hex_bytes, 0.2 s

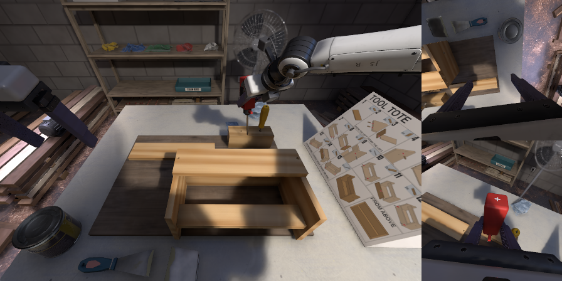R 129 292 518, -18 74 64, 95 -4 31, 42. L -326 240 258, 0 97 26, -100 0 1, 112. Base. Head 0 43. Camera 529, 0 68 73, 100 0 0

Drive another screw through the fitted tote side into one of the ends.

7857B87B594B7686EFBFE80080080080080080020F800800800800800
